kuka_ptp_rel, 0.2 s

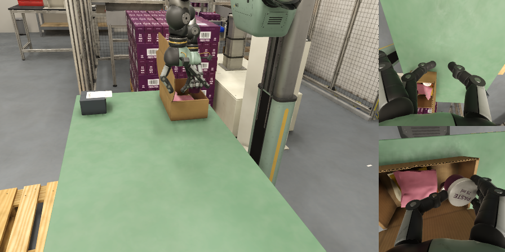R joints 90 22 -116 127 -56 -17 98, 332 -20 139, 0 21 -98, -1 98 21, 53, tips 0 4 132, 23 63 145, 0 74 144, -23 65 146. L joints 115 52 -125 115 -71 8 -30, 474 296 240, -1 1 -100, 100 1 -1, 24, tips 0 22 145, 23 -103 129, 0 -20 147, -23 -102 129. Torso joints 893. Base. Camera 667 1181 587, -23 -85 -48, -97 24 4

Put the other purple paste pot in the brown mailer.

R: PTP_REL {A1 -1.16, A2 -0.27, A3 -0.54, A4 -0.85, A5 0.52, A6 -0.97, A7 -0.86}
R: GRIP(38.3)
L: GRIP(24.0)
